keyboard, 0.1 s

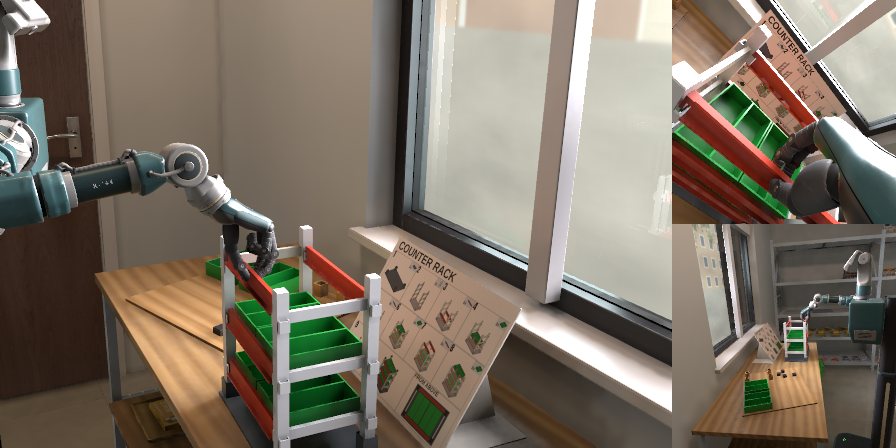R -136 462 1184, 9 98 -16, 89 -1 46, 5, tips 16 37 124, 24 58 125, 7 57 125, -10 43 56, -22 42 51. Base. Camera 776, 1 30 95, 100 -2 0

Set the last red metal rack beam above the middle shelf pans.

> a1 f3 x5
